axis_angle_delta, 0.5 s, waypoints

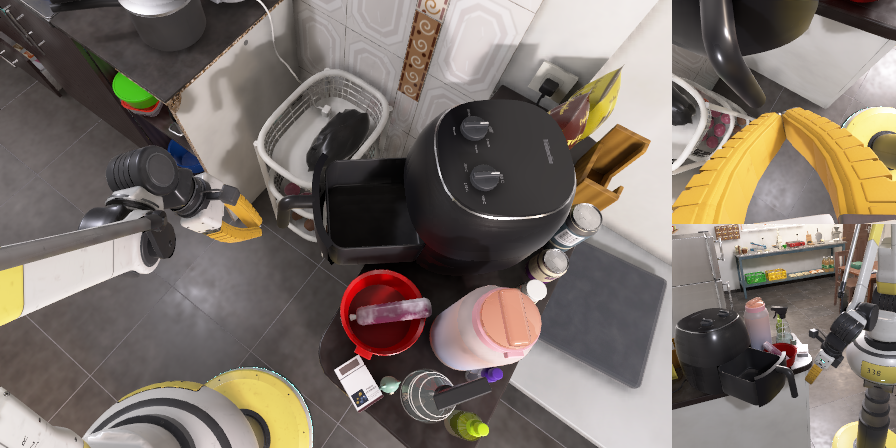R 420 -207 100, -5 -47 -88, -100 9 0, 0. Camera 112 -307 862, 36 -7 -93, -14 -99 2

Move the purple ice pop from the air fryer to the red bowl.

position: 3.4 -4.7 -0.5; rotation: 0.79 -0.58 0.22 0.4; gripper: 0.0
